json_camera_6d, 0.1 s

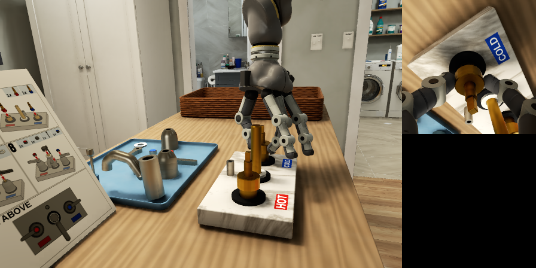R 136 17 626, 0 99 13, 58 11 -81, 34, tips 0 -29 175, 30 95 176, 0 28 179, -30 100 175. Base. Camera 1117, -5 -96 -28
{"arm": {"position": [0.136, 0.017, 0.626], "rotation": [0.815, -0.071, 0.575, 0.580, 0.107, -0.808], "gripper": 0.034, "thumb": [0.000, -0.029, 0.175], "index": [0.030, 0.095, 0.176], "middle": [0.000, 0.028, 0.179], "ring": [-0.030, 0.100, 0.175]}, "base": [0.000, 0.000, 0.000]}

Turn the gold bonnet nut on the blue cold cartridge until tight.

{"arm": {"position": [0.138, 0.018, 0.625], "rotation": [0.811, -0.073, 0.581, 0.585, 0.098, -0.805], "gripper": 0.039, "thumb": [0.000, -0.032, 0.175], "index": [0.030, 0.095, 0.176], "middle": [0.000, 0.032, 0.179], "ring": [-0.030, 0.100, 0.175]}, "base": [0.000, 0.000, 0.000]}
